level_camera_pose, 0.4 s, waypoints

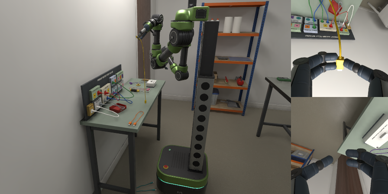R 256 492 2068, -2 95 30, -96 7 -29, 26, tips 0 -22 130, 12 21 131, -12 21 131. L -62 123 1496, -69 70 -18, -2 -26 -96, 10, tips 0 15 128, 12 -12 130, -12 -12 130. Base. Camera 1544, 0 37 93, 100 0 0
R564623767498595530404507471026t500500500i500500500m500500500 L485531624431570482498474404010t500500500i500500500m500500500 B500500500

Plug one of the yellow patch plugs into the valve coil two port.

Rt500501499m500501500 L485531624431570482498474404000t500491495i500510494m500509495
